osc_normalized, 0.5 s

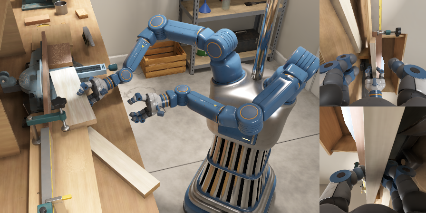R 469 -636 918, 92 -39 -6, -6 3 -100, 19, tips 0 -21 114, 15 20 116, -15 20 116. L 445 -381 929, 75 -66 -6, 5 -4 100, 60, tips 0 42 116, 15 -40 118, -15 -40 118. Camera 1312 221 1808, -67 -37 -64, -48 88 0

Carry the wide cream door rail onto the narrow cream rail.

[-0.281, 0.232, 0.006, -0.009, 0.008, 0.200, 0.93, 0.000, -0.007, 0.007, -0.004, 0.006, 0.004, -0.005, 0.010, 0.006, 0.032, -0.213, -0.070, -0.009, -0.009, -0.104, -0.05, 0.000, 0.000, 0.000, 0.000, 0.000, 0.000, 0.000, 0.000, 0.000]
